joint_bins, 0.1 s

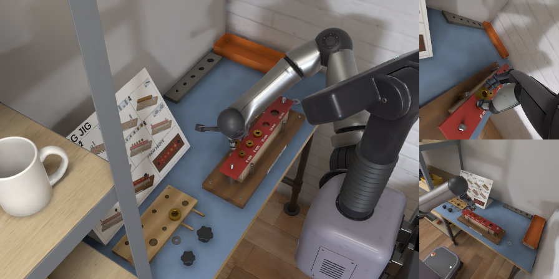R joints 139 48 27 125 82 85 -34, 408 -266 138, 0 1 -100, 13 -99 -1, 24, tips 12 21 104, 21 57 105, 6 57 105, -8 36 48. Torso joints 809. Base. Camera 65 543 1113, 31 -59 -74, -88 -47 0

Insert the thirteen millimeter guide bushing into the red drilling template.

136 138 119 121 129 134 127 28 129 128 128 128 128 128 128 128 128 128 128 128 127 128 128 128
